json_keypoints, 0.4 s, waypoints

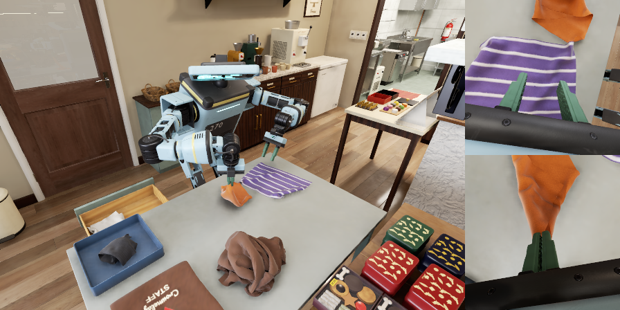R 469 -285 971, -11 9 -99, 67 74 0, 2. L 420 36 948, 1 -50 -87, -100 -4 1, 46. Base. Camera 1114 -904 1649, -61 60 -51, 70 72 0
{"right": {"points": [481.8, -295.9, 1089.3, 461.6, -293.0, 970.6, 476.2, -276.8, 970.5]}, "left": {"points": [418.7, 95.6, 1051.7, 387.0, 34.7, 947.8, 453.1, 37.1, 947.3]}, "base": [0.0, 0.0, 0.000]}

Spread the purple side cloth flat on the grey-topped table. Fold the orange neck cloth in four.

{"right": {"points": [516.9, -334.6, 1022.7, 494.5, -329.8, 904.4, 509.8, -312.4, 904.4]}, "left": {"points": [425.9, 86.4, 1055.7, 397.6, 30.7, 948.7, 459.7, 34.9, 948.2]}, "base": [0.1, -0.1, 0.000]}
